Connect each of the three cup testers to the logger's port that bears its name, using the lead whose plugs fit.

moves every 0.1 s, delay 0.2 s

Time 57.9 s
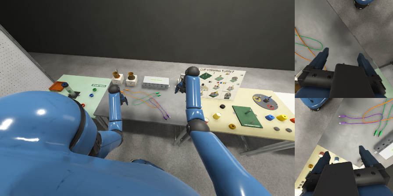C551 R565649373500600505434496575094e559617294 L441685372501600506415504448094e451652293

hold
B501500501
B503500502
R500500500 L500500500 B507501504
B510501506
B514502508
B517502510
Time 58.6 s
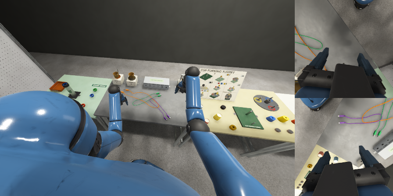C551 R565649373500600505434496575094e559617294 L441685372501600506415505448094e451652294

B520502511
B522502513
B524503514
B526503516
B528504517
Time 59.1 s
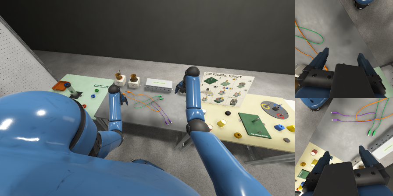C551 R565649373500600505434496575094e559617294 L441685372501600506415504448094e451652293

B530504518
B531504519
B532504519
B533504519
B534504520
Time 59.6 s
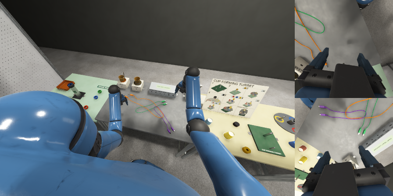C551 R565649373500600505434496575094e559617292 L441685372501600506415504448094e451652292

B534504521
B533504520
B532504519
B531504518
B530504518
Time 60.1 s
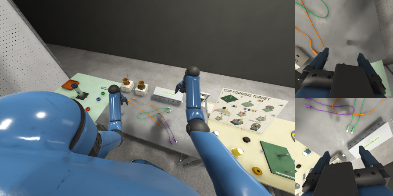C551 R565650372500600505434496575094e559617292 L441685372501600506415504448094e451652292

B528503517
B527503516
B525503515
B522503513
B519502511
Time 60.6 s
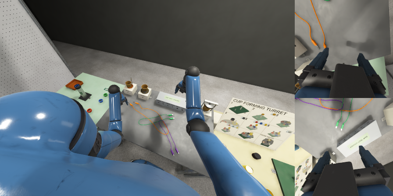C551 R565650372500600505434496575094e559617294 L441685372501600506415504448094e451652293

B516502510
B514501509
B510501506
B507501504
B504501502
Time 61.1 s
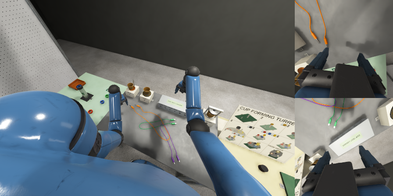C551 R565650372500600505434497575094e559617293 L441685372501600506415504448094e451652292

hold
hold
hold
hold
hold
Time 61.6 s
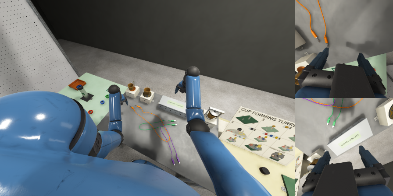C551 R565649373500600505434496575094e559617294 L441685372501600506415504448094e451652293

hold
R500502500 L500502500
R500508500e500508500 L500508500e500508500
R500515499e500516500 L500515499e500517500
R500519499e500520500 L500519499e500521500
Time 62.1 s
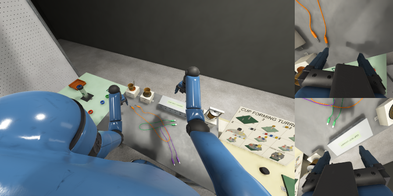C551 R565650373500600505434496575094e559617294 L441686372501600506415504448094e451652293

R500518500e500519501 L500518500e500520501
R500513501e500514501 L500513501e500515501
R500505500 L500505500
hold
hold
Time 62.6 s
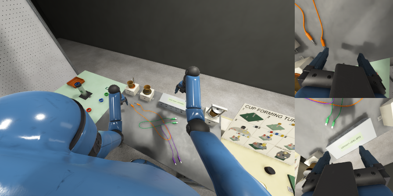C551 R565649372500600505434496575094e559617294 L441685372501600506415504448094e451651293

hold
R500500500 L500500500
R501500500501500500500 L502500500500499500460
R505497499504501499500 L508501499500497500460
R511494497508503498500 L517502497500493500460
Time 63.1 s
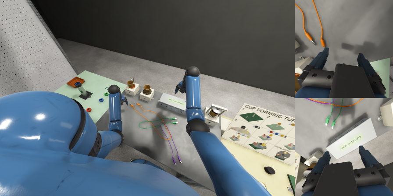C551 R565649373500600505434496575094e559617294 L442685372501600506415504448094e451652293

R520490494514505496500 L532504494500487499500
R529485491519506495500 L544505491500482499460
R536481488522507495500 L550505490499479499460
R538477487521508496500 L553506490499478498471
R537474487515507498500 L553506490500478498500
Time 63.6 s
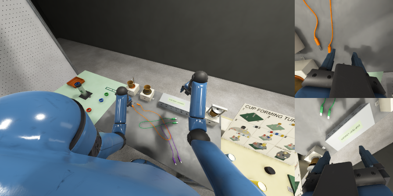C551 R578643369509594534441478577094e563631282 L461688369501600506432505426054e456653289

R533475489508505500500 L552507490499478499500
R523482492504503501500 L552507491499478499500
R513488496 L552506491500479498500
R506494498500501500500 L552505490500481498500
L552505489499483499500
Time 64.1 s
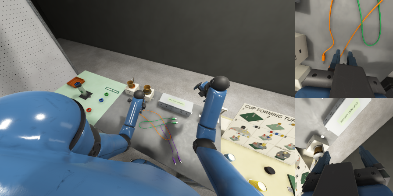C551 R593632364513587548447465577094e569634278 L487691364500600505465505407025e462653287

L552504489499485499500
L552503489499486499500
L553502488499488499500
L553501487499491499500
L552501487499493499500
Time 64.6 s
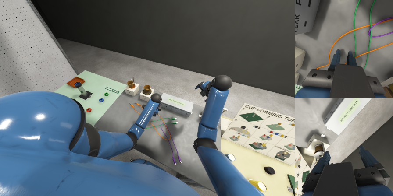C551 R594631363514587548448465578094e570633278 L520694357500600504496504400025e474650291

L551500487498494499500
L552499486498496499500
L552499486499497499500
L549500486499497500500
L545499488499497500500
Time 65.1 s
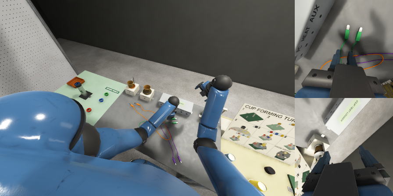C551 R594631363514587548448466578094e570633278 L546694350500600501506501400025e487645295

L533499491499498499500
L519499495
L508499498500499499500
hold
L499500500500500500500
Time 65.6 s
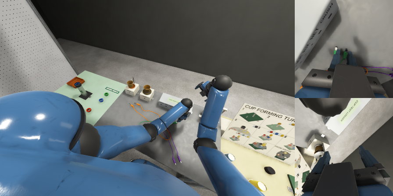C551 R593631363514587548448465578094e569633278 L565694345500600500510500401025e500637297

hold
hold
L499507496500501500500
R500500500 L497514493
L497517494500501500500
L499516496
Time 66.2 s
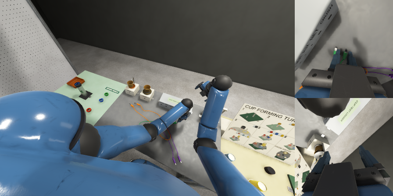C551 R594631363514587548448465578094e569633278 L565695344500600500510500401025e500637297

L499515498500501500500
L500512499
L500507500
hold
hold
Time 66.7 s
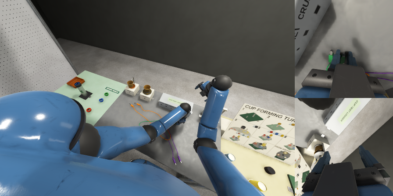C551 R594631363514587548448465578094e569633278 L564704343500600500508500400025e499638296

L500499499500500500475
hold
L500500500
hold
hold
hold
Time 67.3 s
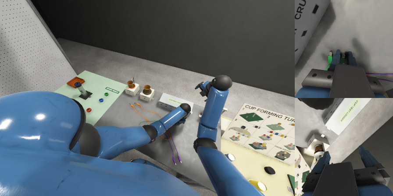C551 R594631363514587548448465578094e570633278 L564704342500600500508500400021e499638296

hold
hold
R498502497501504503460 L500492500
R497505495502508506460 L500484500500499499500
R495509492503512508460 L502480499497494494500
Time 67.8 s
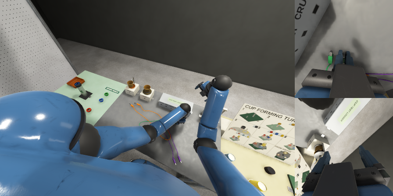C551 R594631363514587548448465578094e569633278 L564704343500600500508500400012e499638296

R494511490503516511500 L503480498493488488500
R492513489504519513460 L504485499490484485500
R491514488504521514460 L505491499488483483500
R491516487504521515469 L506494499487483483500
R491516487504521516500 L506495499485483483500
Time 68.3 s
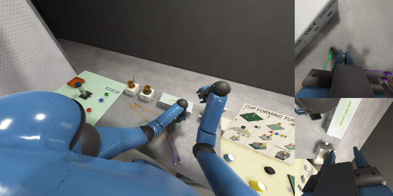C551 R591636359511586550477454586054e568638272 L565695342516598492524489404012e494641296

R492515487503522516500 L506495499484483484500
R492515487503522516500 L505496499483484485500
R491516487503521516500 L505496499482485485500
R491516487502521516500 L504496499480486486500
R492515487502521516500 L504495500479487486500
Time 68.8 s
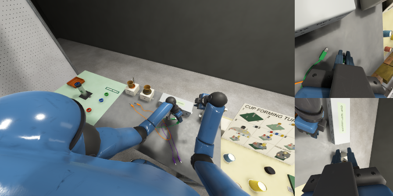C551 R586645352506585552528448581023e565645261 L569692342550583476544452424012e485645297

R492515488502521516500 L504495500479488487500
R492515488502521516500 L504495499479489488500
R492515487502521516500 L503495500480491489500
R491515486502521517500 L502496500485494491500
R491515487501521517500 L501497500490496494500
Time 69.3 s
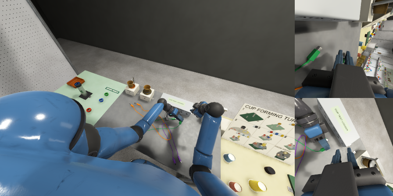C551 R581654345501584554572461558023e562651250 L571690342576554464541417462012e480646298

R492515488501521517500 L501498499
R492515487501520517500
R492516487501520517500
R492515487500520517500
R491515487500520517500
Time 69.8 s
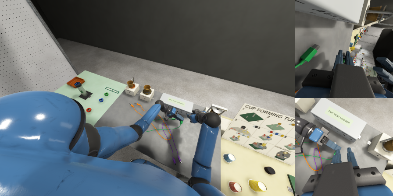C551 R576663337496582557597489522023e559654238 L572688342583541462535409479012e479646300

R491515487500520518500
R491516487500520518500
R492517488499520517500
R491519492499519516500
R491521497500516515500
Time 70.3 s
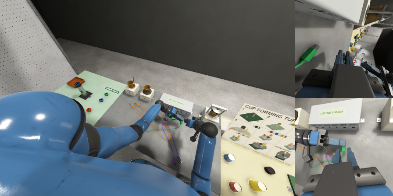C551 R571673330491580560595525480023e554656223 L572688342583541462535409479012e479646300

R494519503500509509500
R497514507
R499507506
R500502502500500500500
hold
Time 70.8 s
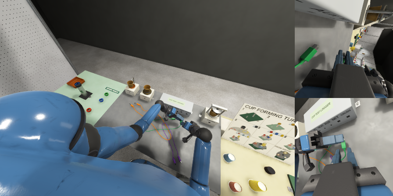C551 R568682330489579561583541462023e553656220 L572688342583541462535409479012e479646300

hold
hold
hold
R500499499
hold
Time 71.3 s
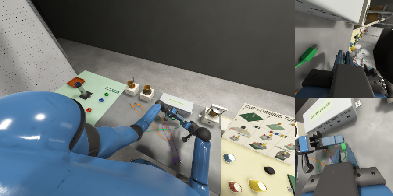C551 R568682330489579561583541462023e553656220 L572689341583541462535409479012e479646300

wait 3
R499505505
R499511510500501500500
R498513512
R498513512
R499512510
R499510507
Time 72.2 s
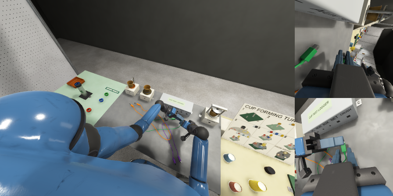C551 R567687334489579561583541461023e554656223 L572688342583541462535409479012e479646300

hold
hold
R500499500500500500477
R500500500
hold
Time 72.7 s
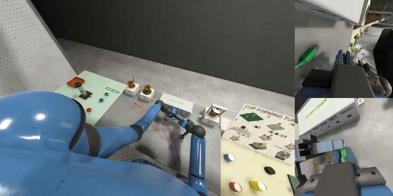C551 R567690337490579561583541461023e554656225 L572689342583541462535409479012e479646300

hold
hold
hold
L500500500500500500518
hold
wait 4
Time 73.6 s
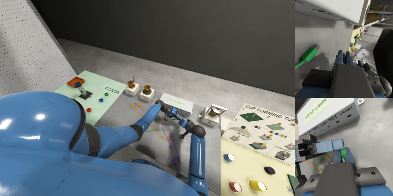C551 R567690337490579561583541461015e554656225 L572689342583541462535409479016e479646300

hold
hold
L497498502
L492495505
L483493510502499502500
L473491516506498506500
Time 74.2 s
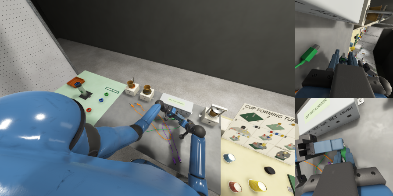C551 R567690337490579561583541461015e554656225 L571688342583541462535409479030e479646300

R501500501499500499500 L466492518510497510500
R504502504498500496500 L464495518515495514500
R510505509496500492500 L465498516518494516500
R518509513492500487500 L466498515518494516500
R522510517490500483500 L472498513514495513500
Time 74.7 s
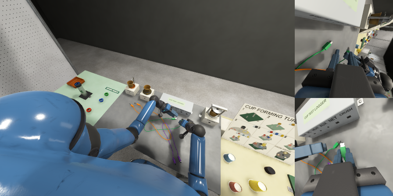C551 R569691338493581559584536460015e555656228 L554684351576561477552422465030e471650294

R523510518489500482500 L482499510510497509500
R519509515491500485500 L490500506506498505500
R512505510494499490500 L496500502502499502500
R507502505497499494500
R503500501499500498500
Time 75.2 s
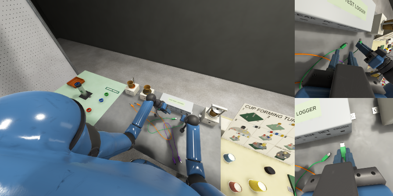C551 R579696346515588545590506457015e557654241 L543684356565576495567441456030e468652289

hold
hold
hold
R503501506
R506502511
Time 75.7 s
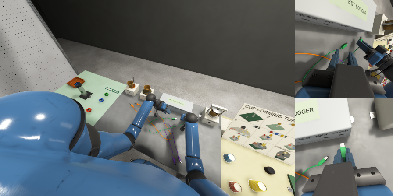C551 R581697348520588543591500458015e557653244 L543684357564577496568441456030e468652289

R506501511
R505500510
R505500509
R505499510501500499500
R505499511
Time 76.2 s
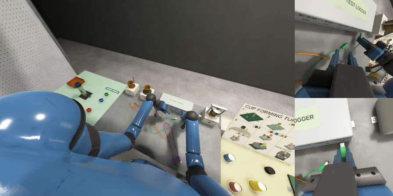C551 R583698353520588542591500458015e558651250 L543684357564577496567441456030e468652289

R505499512
R505499513501500500500
R506499513502500499500
R506500514503500499500
hold
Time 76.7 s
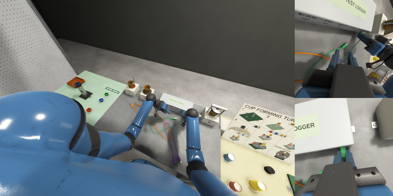C551 R585697357520589542590500457015e560650255 L543683357564577496567441456030e469652290

hold
R506500512
R503500507502500499500
R500500502501500500500
R500500501
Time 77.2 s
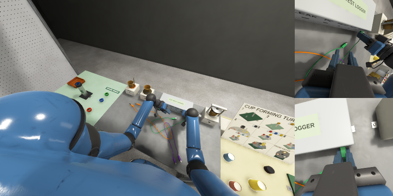C551 R586698358520589542590500457015e560649256 L543683357564576496567441456030e469652291

R500500501
hold
hold
R500500501500500500514
hold
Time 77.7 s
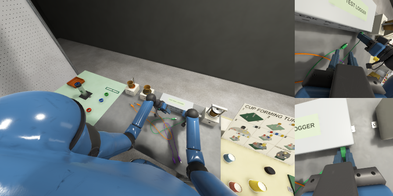C551 R585697356520588542590500457015e559650253 L543684357564577496567441456030e469652290

hold
hold
hold
hold
L500500499500501500495
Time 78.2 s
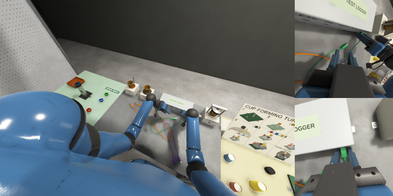C551 R585697356520588542590500457029e559650253 L543684357564577496567441456030e468652289

L503501499502503502500
R499499499 L506503499505505505500
R498495497 L510505498508510509500
R497490493 L514507497511515513500
R497484487502500501500 L515508497512518515500
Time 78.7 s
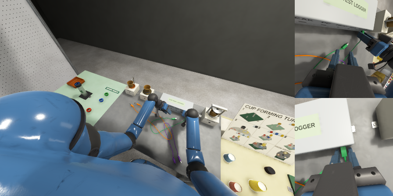C551 R585697356520588542590500457029e559650252 L546685356558582495567450446025e471651291

R498481480503501503494 L516508497512519515500
R503483471505502508500 L517507497510520515500
R509484465508503512500 L517507496509521516500
R512485461509503514500 L516507496508521516500
R512485459509504515500 L516507497507521516500
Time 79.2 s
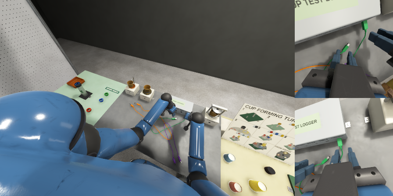C551 R585687343511586549588514455023e559654238 L555690354530595497550482415025e485645297

R512485459509504516500 L515506497505521515500
R512485460509503516500 L514505497503519514500
R511486462508503515500 L510504498502514510500
R510487466507503514500 L506502499501509506500
R507490476505502510500 L502501500500504503500
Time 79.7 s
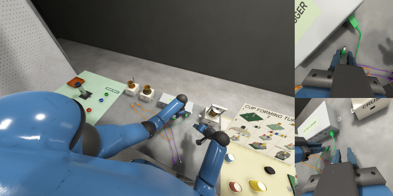C551 R592679320490577563576547455023e553656220 L562693353503600500518499402025e499635302

R504494486503501506500 L500500500500501501500
R501498494
hold
R500500500
hold
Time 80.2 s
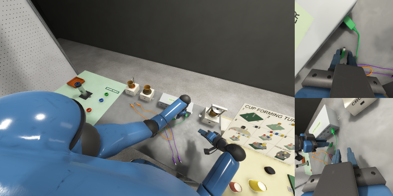C551 R594676313484572568570557456023e551656217 L563694353500600500514500401025e501634302

L500501500
L500507499500501500500
L500513499500502500500
L501516499
L501516499500501500500
L500515499
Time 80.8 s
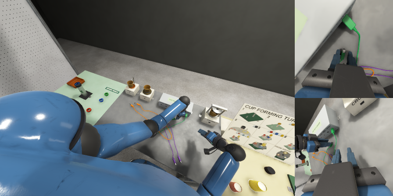C551 R594676313484572568570557456023e551656217 L563698353500600500513500401025e501634302

L499512500
L500506500
hold
hold
L499500500500500500475
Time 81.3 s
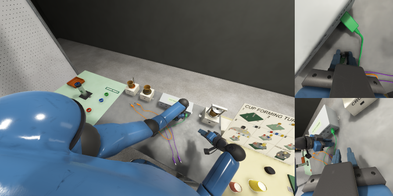C551 R594676313484572568570557456023e551656217 L563704352500600500512500401025e502633303

hold
hold
hold
hold
hold
hold
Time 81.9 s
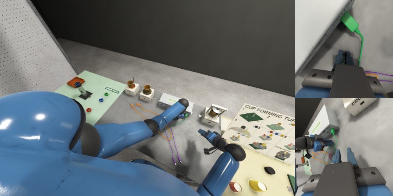C551 R594676313484572568570557456023e551656217 L563704352500600500512500401012e502633303

hold
R500504505501501502500 L500493500
R500508509502502504500 L501485499500499499500
R499509511502502505500 L507479494497496497500
R499509510502501505500 L514477488493491494500
R499505506 L521484483490486491500
L526494479487482489500
